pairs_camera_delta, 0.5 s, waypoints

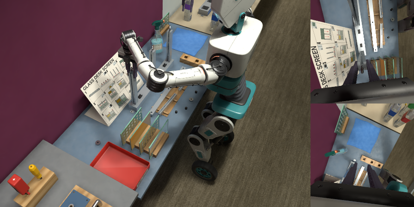R 209 -617 1797, 1 64 77, 97 18 -17, 39. L -130 -165 1553, 1 64 77, 87 38 -32, 30. Base. Camera 2108, -1 -64 -77

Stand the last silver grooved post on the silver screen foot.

R: position x=+0 y=+0 z=+0 | L: position x=+0 y=+6 z=+7 rotation rx=+0.0 ry=+0.0 rz=+0.0 grip=-30 | base forward=+0 left=+0 turn_left=+0.0
